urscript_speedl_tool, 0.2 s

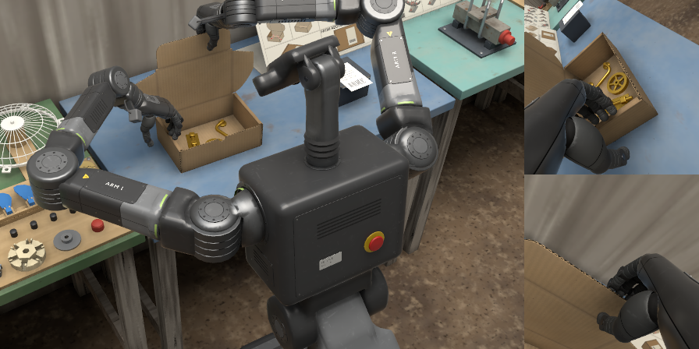R -105 945 1450, -12 97 22, -47 -25 85, 21, tips 15 28 124, 21 64 125, 4 64 125, -12 65 122, -27 67 109. L -209 1122 1282, 1 100 2, -87 2 -49, 46, tips 15 -16 124, 21 -78 125, 4 -76 124, -12 -79 122, -27 -81 109. Base. Camera 1211, 2 69 72, 100 -3 0

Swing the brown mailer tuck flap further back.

speedl(in_tool([0.000, 0.000, 0.000, 0.00, 0.00, 0.00]), a=5) # right
rq_move(210) # right
set_thumb([0.000, 0.000, 0.000]) # right
set_index([0.000, 0.000, 0.000]) # right
set_middle([0.000, 0.000, 0.000]) # right
set_ring([0.000, -0.017, 0.000]) # right
set_little([0.000, -0.020, 0.000]) # right
speedl(in_tool([0.000, 0.000, 0.000, 0.00, 0.00, 0.00]), a=5) # left
rq_move(128) # left
set_thumb([0.000, 0.000, 0.000]) # left
set_index([0.000, 0.000, 0.000]) # left
set_middle([0.001, -0.006, 0.003]) # left
set_ring([0.000, 0.000, 0.000]) # left
set_little([0.000, 0.000, 0.000]) # left
set_base([0.000, 0.000, 0.00])
